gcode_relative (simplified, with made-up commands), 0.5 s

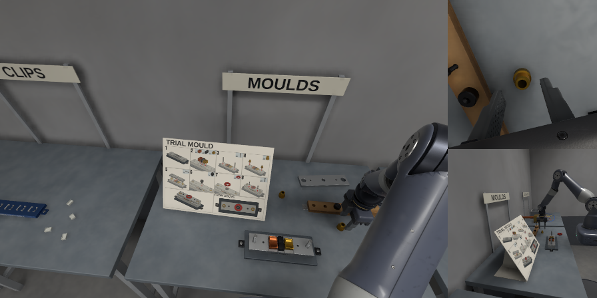R 501 -178 60, 0 1 -100, -99 -14 0, 46. Base. Camera 22 172 796, 70 17 -69, 24 -97 0

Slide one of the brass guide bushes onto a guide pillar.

G91 G1 X-0.3 Y0.2 Z-14.1
